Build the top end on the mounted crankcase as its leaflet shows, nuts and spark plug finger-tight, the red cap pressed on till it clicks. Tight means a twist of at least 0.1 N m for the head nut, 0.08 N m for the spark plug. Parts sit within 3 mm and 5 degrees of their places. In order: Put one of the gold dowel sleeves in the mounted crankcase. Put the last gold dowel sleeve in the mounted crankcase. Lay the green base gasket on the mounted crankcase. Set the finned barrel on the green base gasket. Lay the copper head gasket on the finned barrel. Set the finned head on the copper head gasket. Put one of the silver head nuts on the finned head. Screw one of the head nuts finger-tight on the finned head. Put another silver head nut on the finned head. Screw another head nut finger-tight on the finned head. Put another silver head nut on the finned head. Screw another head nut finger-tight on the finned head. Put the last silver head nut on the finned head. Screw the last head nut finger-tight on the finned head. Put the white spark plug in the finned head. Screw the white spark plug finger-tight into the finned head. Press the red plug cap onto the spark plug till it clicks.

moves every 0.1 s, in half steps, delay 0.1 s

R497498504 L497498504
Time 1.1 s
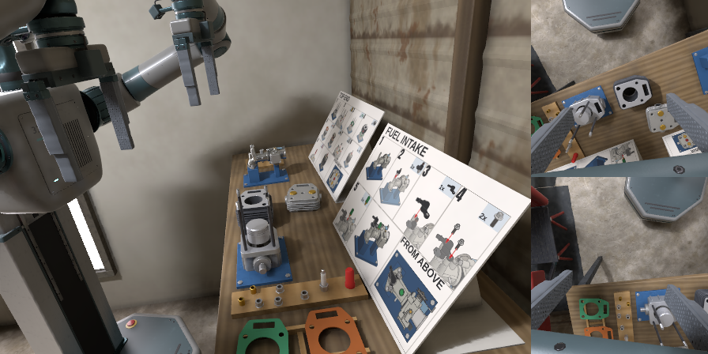C524 R429539377500600500518500598128e392511311 L461531453500600500519500598128e458496531

B504500500
B514500500
L501500502 B527500500
B538500500
B542500500
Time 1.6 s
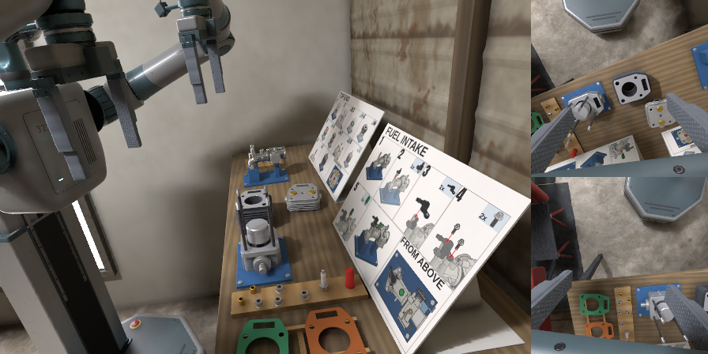C524 R435539376500600500518500598128e398511310 L467530452501600500519500598128e464496530

B540500500
B531500500
B518500500
hold
R488494504
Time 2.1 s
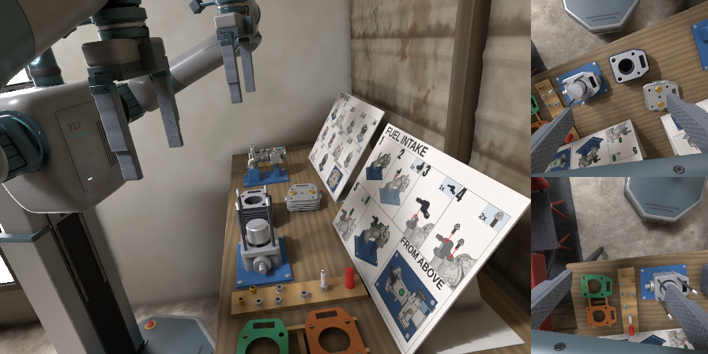C524 R453540372499600500518500598128e415510307 L484531449499600501519500598128e481495527

hold
hold
hold
hold
hold
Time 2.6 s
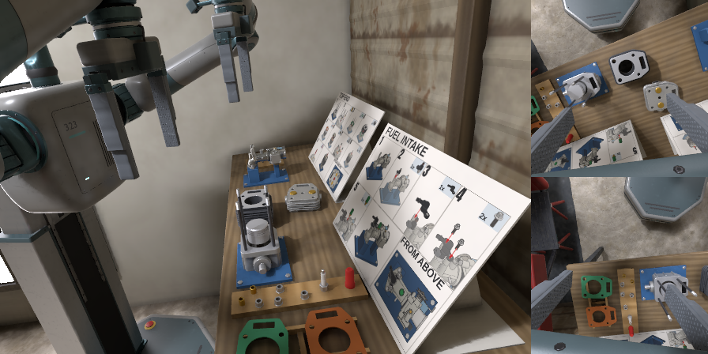C524 R452540372499600500518500598128e415511307 L484531449500600501519500598128e481496527

hold
L495496503
hold
hold
R509512504500518500460e493488499
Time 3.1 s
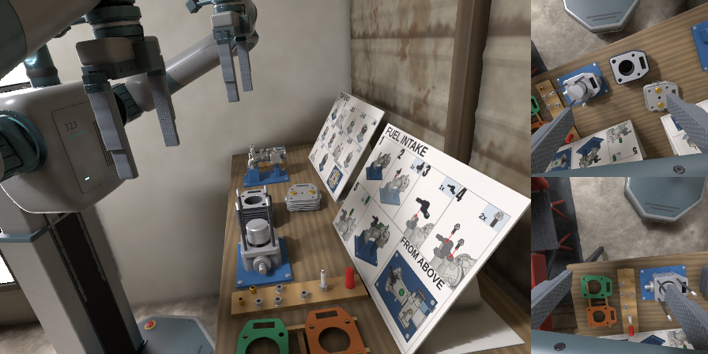C524 R452539372500600500518500598128e415511307 L483531449500600500519500598128e481496527

R519526506500540500460e483472498
R534546509500576500460e484468499
R544560511500604500460e488466504
R554570513499624498460e500474509
R556574512499632498471e510486511
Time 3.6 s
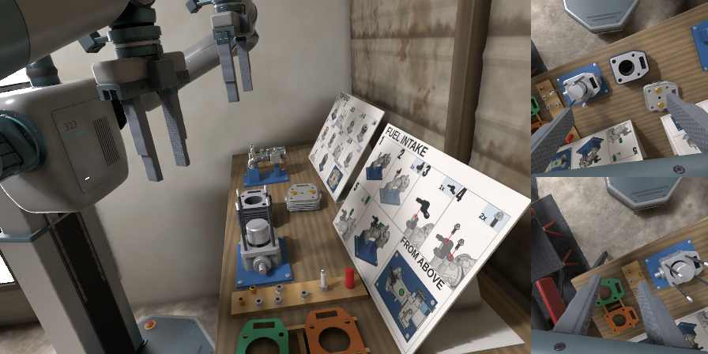C524 R457547374499600500557501582040e412506307 L483531449500600501519500598128e481496527

R556574512501636497500e520500512
R554574513501636497500e527508513
R551572512501630497500e530512514
R549568513501620497500e533514517
R541556510499594498500e527512513
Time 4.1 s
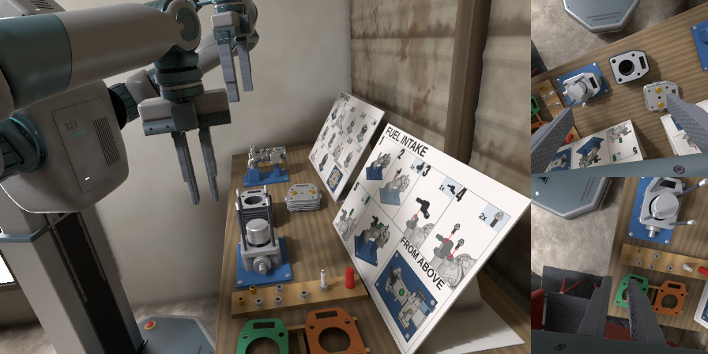C524 R469563376499600500600501503022e416505310 L483531449500600500519500598128e481496527

R530542507500566500500
R516524505500538500500
hold
hold
R499498503
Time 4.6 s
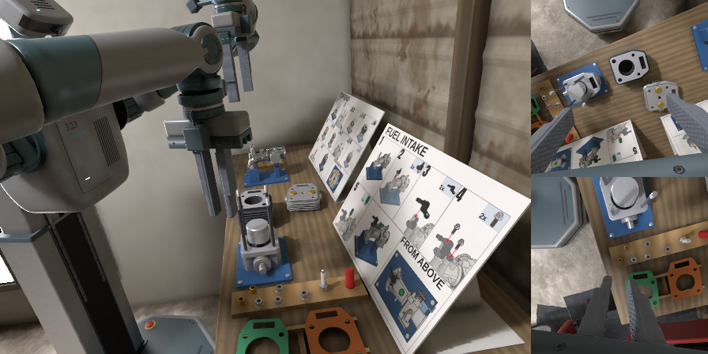C524 R474570377499600500594501465022e420506312 L483531449500600500519500598128e481496527

hold
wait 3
R495496503
hold
hold
R497496504
